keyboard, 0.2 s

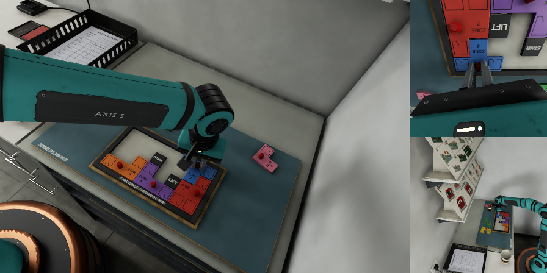R 45 574 313, -1 100 0, -97 0 26, 13. Camera 614, 9 81 58, 99 -11 0

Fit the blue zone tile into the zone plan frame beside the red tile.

> e1 z15
